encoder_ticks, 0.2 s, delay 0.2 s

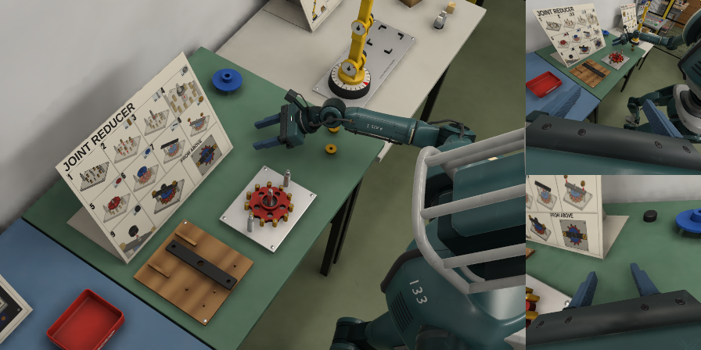R joints -11 51 10 93 -104 32 -28, 505 -474 36, 84 16 -51, 19 -98 0, 60. L joints 23 61 12 114 -57 93 -42, 368 266 321, 13 -85 -51, -99 -13 -3, 110. Torso joints 380. Base. Camera 303 569 1363, 10 -57 -82, -97 -24 4
1920,2630,2159,3107,861,2415,1732,60,2310,2737,2187,3340,1401,3105,1571,110,380,0,0,2048

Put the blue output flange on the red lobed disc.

1916,2640,2171,3124,833,2423,1778,52,2309,2737,2188,3340,1402,3105,1571,110,380,0,0,2048
